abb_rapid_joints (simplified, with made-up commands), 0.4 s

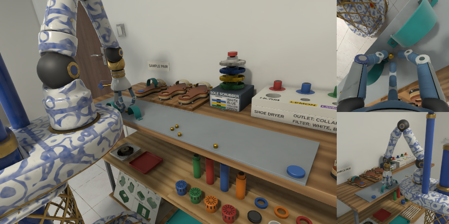R joints -27 23 -2 137 3 20 7, 342 128 35, 0 0 -100, 97 26 0, 27, tips 0 -21 147, 19 11 146, -19 11 146. Torso joints 540. Base. Camera -159 -640 370, 66 64 -40, 66 -74 -10
MoveAbsJ [-26.7,22.8,-2.4,137.0,2.6,20.2,7.0], v10, fine, tool0;
g_MoveTo 27.1;
Set_thumb [0.0,-21.4,146.6];
Set_index [18.6,10.8,146.4];
Set_middle [-18.8,10.9,146.5];
Set_torso [540.5];
Set_base [0.0,0.0,0.0];

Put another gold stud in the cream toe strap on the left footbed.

MoveAbsJ [-26.3,25.2,-2.1,137.0,2.9,17.8,6.7], v40, fine, tool0;
g_MoveTo 27.0;
Set_thumb [0.0,-21.5,146.6];
Set_index [18.7,10.9,146.4];
Set_middle [-18.6,10.4,146.5];
